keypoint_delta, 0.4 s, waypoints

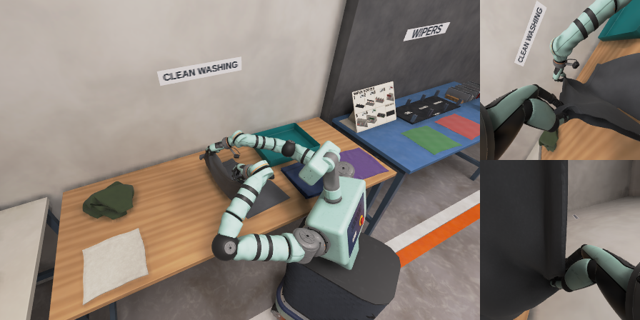R -183 843 1034, -47 80 37, -87 -35 -34, 0, tips 11 31 105, 19 39 104, 4 41 106. L -24 761 754, -34 93 10, 43 25 -87, 0, tips 15 -38 102, 18 -51 106, 1 -45 104. Base. Camera 1064, -1 65 76, 100 2 0

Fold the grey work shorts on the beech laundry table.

R507507505499502496499502496t503521492i497488494m501491496 L506510505497499497497500497t503469479i498528485m503510494 B500500500
